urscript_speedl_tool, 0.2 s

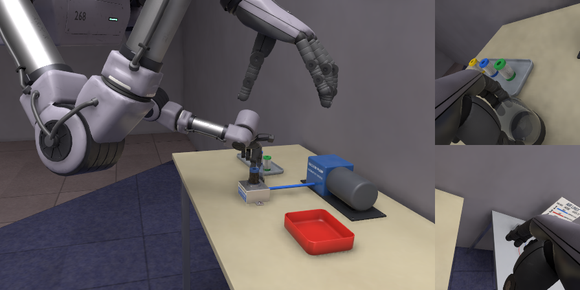R 97 75 516, 0 100 0, 97 0 -26, 96, tips 15 -12 123, 26 105 124, 5 106 125, -16 106 122, -40 102 103. L 140 451 1225, 0 100 0, -26 0 -96, 49, tips 15 -14 124, 24 -80 125, 5 -75 125, -12 -43 55, -28 -40 51. Base. Camera 1354, 0 28 96, 100 -1 0

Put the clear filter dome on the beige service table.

speedl(in_tool([0.000, 0.000, 0.000, 0.00, 0.00, 0.00]), a=5) # right
rq_move(0) # right
set_thumb([0.000, 0.000, 0.000]) # right
set_index([0.000, 0.000, 0.000]) # right
set_middle([0.000, 0.000, 0.000]) # right
set_ring([0.000, 0.000, 0.000]) # right
set_little([0.000, 0.000, 0.000]) # right
speedl(in_tool([0.002, -0.004, 0.004, 0.00, 0.00, 0.00]), a=5) # left
rq_move(125) # left
set_thumb([0.000, 0.000, 0.000]) # left
set_index([0.000, 0.000, 0.000]) # left
set_middle([0.000, 0.000, 0.000]) # left
set_ring([0.000, 0.000, 0.000]) # left
set_little([0.000, 0.000, 0.000]) # left
set_base([0.000, 0.000, 0.00])
